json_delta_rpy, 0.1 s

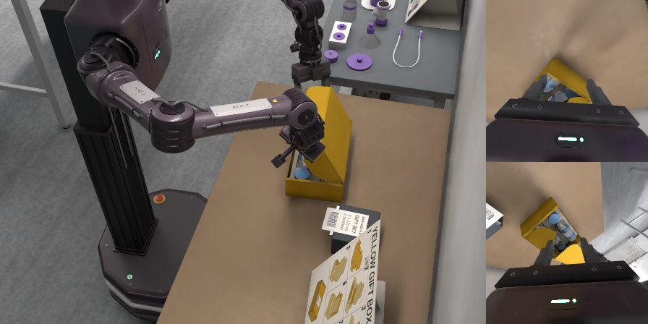R 543 -157 236, -16 52 -84, -83 40 40, 53. L 538 169 115, 11 -29 -95, 81 58 -8, 80. Base. Camera 702 -1285 1456, -18 64 -74, 98 21 -6

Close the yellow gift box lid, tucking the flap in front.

{"right": {"position": {"x": 10.4, "y": 7.2, "z": 4.2}, "rotation": {"roll": 2.3, "pitch": 1.2, "yaw": 4.0}}, "left": {"position": {"x": 4.8, "y": -2.5, "z": -1.7}, "rotation": {"roll": -0.7, "pitch": -0.5, "yaw": -4.8}, "grip": 0.78}}
